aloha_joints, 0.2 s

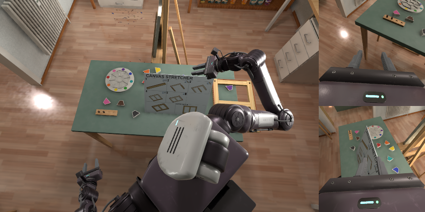R joints -55 45 85 133 -76 21 -115, 344 -396 365, 66 40 -63, 52 -85 1, 26. L joints 5 95 -69 122 25 -10 -113, 396 325 119, 74 -27 -61, -34 -94 0, 52. Torso joints 839. Base. Camera 85 92 1089, 30 -27 -92, -67 -74 0
[0.082, 1.658, -1.206, 2.127, 0.433, -0.173, -1.964, 0.47, -0.963, 0.781, 1.482, 2.313, -1.325, 0.366, -2.008, 0.24, 0.839, 0.000, 0.000, 0.000]

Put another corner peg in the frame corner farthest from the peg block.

[0.082, 1.658, -1.207, 2.127, 0.434, -0.172, -1.964, 0.47, -0.913, 0.843, 1.400, 2.425, -1.256, 0.284, -1.853, 0.24, 0.839, 0.000, 0.000, 0.000]
